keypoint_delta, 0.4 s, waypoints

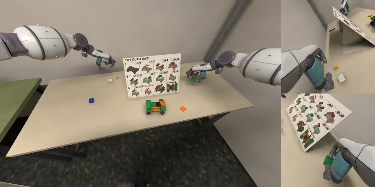R 422 519 568, 1 100 0, -68 1 73, 13, tips 24 34 134, 26 80 135, 9 55 79. L -274 470 658, 0 100 1, -86 1 -51, 25, tips 24 -26 133, 25 -90 135, 9 -54 92. Base. Head 6 51. Camera 606, 0 77 63, 100 0 0

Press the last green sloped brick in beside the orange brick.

R375484403501498499511500468t501513494i502487495m500500500 L500500500t500500500i500500500m500500500 B500500500
